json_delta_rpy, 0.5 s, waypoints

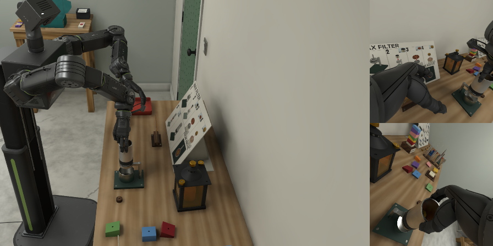R 480 -222 199, 0 0 -100, 9 -100 0, 51, tips 12 6 105, 20 70 106, 4 71 106, -9 36 47, -18 35 43. L 460 30 252, 0 -71 -70, -100 -1 0, 72, tips 13 3 105, 18 -81 106, 3 -82 106, -11 -82 102, -24 -82 89. Base. Camera 762 -1342 1096, -3 83 -56, 99 9 7

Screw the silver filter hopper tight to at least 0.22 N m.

{"right": {"position": {"x": 0.8, "y": 0.6, "z": 0.0}, "rotation": {"roll": -0.1, "pitch": 0.2, "yaw": 46.9}, "grip": 0.80, "thumb": {"thumb_x": 0.3, "thumb_y": -6.9, "thumb_z": 0.0}, "index": {"index_x": -0.1, "index_y": 7.0, "index_z": 0.1}, "middle": {"middle_x": 1.0, "middle_y": 7.6, "middle_z": 0.0}, "ring": {"ring_x": 0.1, "ring_y": -1.7, "ring_z": 3.2}, "little": {"little_x": 0.0, "little_y": -1.0, "little_z": 3.0}}, "left": {"position": {"x": 0.1, "y": 0.9, "z": -0.2}, "grip": 0.90, "thumb": {"thumb_x": -0.1, "thumb_y": 0.0, "thumb_z": 0.0}, "index": {"index_x": 0.0, "index_y": -0.2, "index_z": 0.0}, "middle": {"middle_x": 0.0, "middle_y": -0.2, "middle_z": 0.0}, "ring": {"ring_x": 0.0, "ring_y": -0.2, "ring_z": 0.0}, "little": {"little_x": 0.1, "little_y": -0.3, "little_z": 0.4}}, "base": {"forward": -0.1, "left": 0.0, "turn_left": 0.0}}
